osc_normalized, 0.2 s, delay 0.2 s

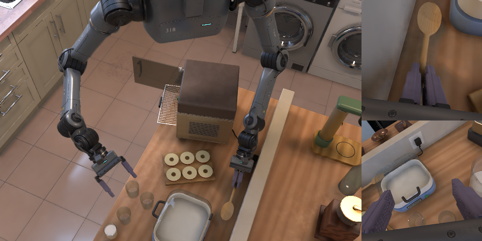R 467 -344 303, 69 46 -56, 47 -87 -13, 94. L 463 138 59, 61 -37 -70, -58 -81 -7, 11. Base. Camera 1094 -327 1534, -56 17 -81, 25 97 3

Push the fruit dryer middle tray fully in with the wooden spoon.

[0.000, 0.000, 0.000, 0.000, 0.000, 0.000, -1.00, -0.086, -0.002, 0.279, -0.001, 0.002, 0.047, 1.00, 0.000, 0.000, 0.000]
